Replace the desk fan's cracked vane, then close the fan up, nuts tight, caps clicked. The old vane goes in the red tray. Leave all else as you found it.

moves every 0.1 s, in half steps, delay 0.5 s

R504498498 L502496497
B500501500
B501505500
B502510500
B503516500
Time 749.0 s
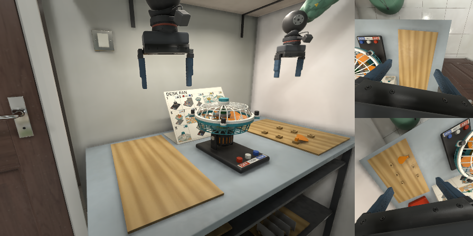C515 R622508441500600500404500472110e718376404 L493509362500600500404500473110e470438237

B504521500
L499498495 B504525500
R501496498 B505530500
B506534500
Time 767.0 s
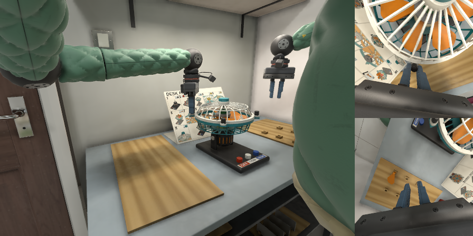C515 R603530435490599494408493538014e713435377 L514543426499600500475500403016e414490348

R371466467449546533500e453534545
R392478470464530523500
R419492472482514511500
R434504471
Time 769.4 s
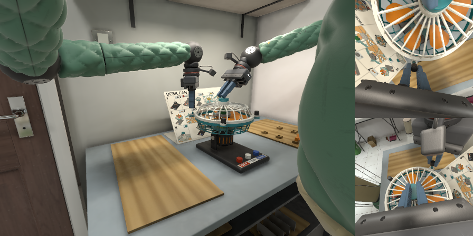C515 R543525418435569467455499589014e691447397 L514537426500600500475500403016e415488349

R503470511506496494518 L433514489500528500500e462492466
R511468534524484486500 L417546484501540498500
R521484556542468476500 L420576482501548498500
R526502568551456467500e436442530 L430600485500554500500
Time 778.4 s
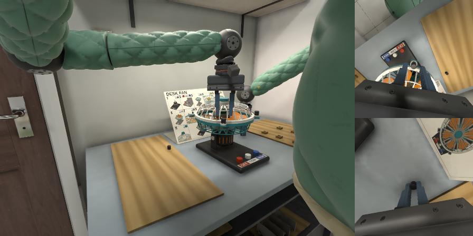C515 R585584459500600500490500600015e675457406 L538536385500600500403500525032e416482352

hold
hold
R499504497500500500516
hold
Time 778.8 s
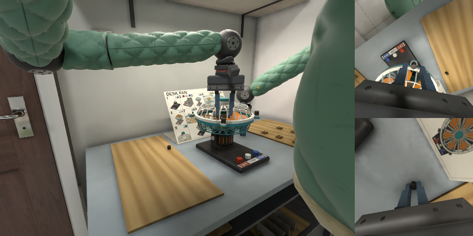C515 R585584459500600500490500600015e675457406 L538536385500600500403500525032e417482352

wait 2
R499496497 L499498497
R499484497 L498504496
R499468497 L498512496
R498444496498498503500 L498518496
R495420493494494510500 L499522497
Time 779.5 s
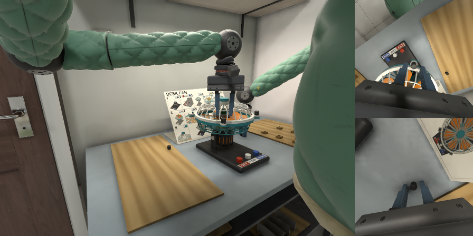C515 R585585459500600500490500600031e675458406 L538536385500600500403500525032e417482352

R491396488488486521500e533480482 L499520497
R485380482483478529483e544482475 L499516497500500500469
R476374474483476534500e543490474
R466372462484476537500e540496475
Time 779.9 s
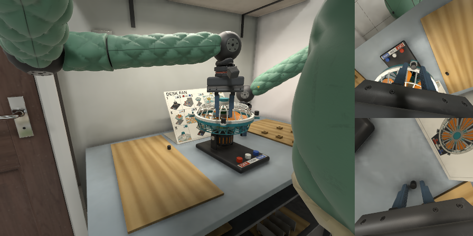C515 R585581459500600499490501600031e677455405 L538538385500600500403500525032e416484352

R455382446485476538500e534504478
R443386430484476539500
R434410414486478540500
R427426407488480541500
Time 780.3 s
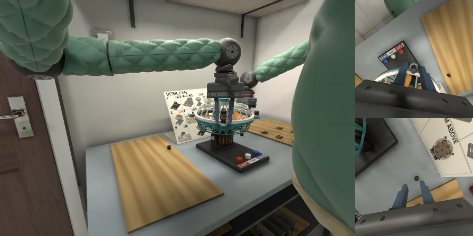C515 R582558457484598489478507597031e689449398 L538542385500600500403500525032e417486351

R423438401489480542500e506534497
R426444404490482538500e498530503
R435460424493488524500e487520511
R443480439497494512500e478514518
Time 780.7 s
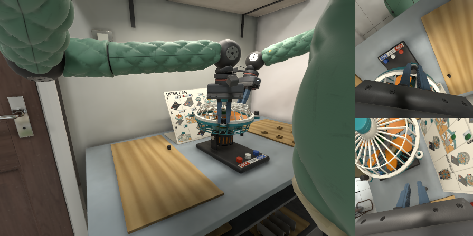C515 R574537447463590476461509592014e696449394 L538543385500600500403500525016e416487351

R447498456
R450514462
R459520472
R473518480
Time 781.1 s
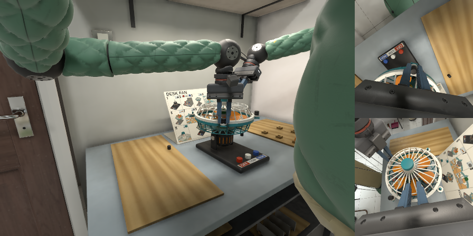C515 R557522425443573462446501584014e699454391 L538543385500600500403500525016e416486351

R487518486
R494520490 L499498497
R497528489
R495536488 L499496497
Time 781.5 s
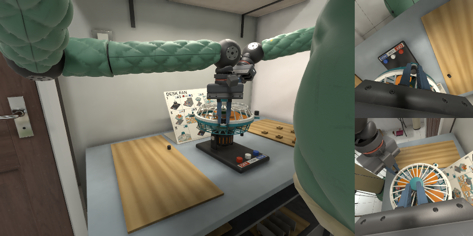C515 R547523416441571461444500583014e694456395 L538543385500600500403500525016e417486351

L499490497
L499484497
L499476497
L499468497
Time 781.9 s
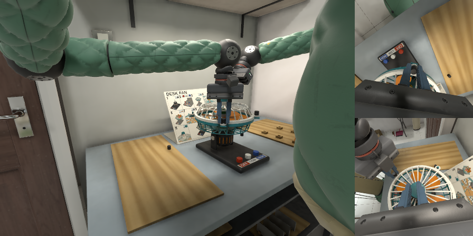C515 R545525415440570461445499583014e693457396 L538543385500600500403500525016e417486351

L498472496
L498482499
L499488502
hold
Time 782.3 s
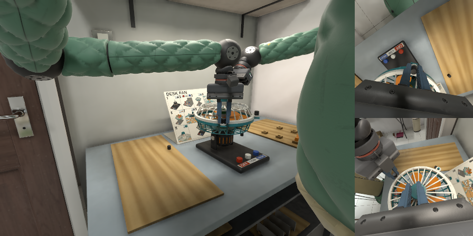C515 R544525415439569460445499583014e693458395 L538542385500600500403500525016e417485352

hold
hold
R498522492e485496510 L500486493e498502499
R501508491e488488509 L500476484e497490501
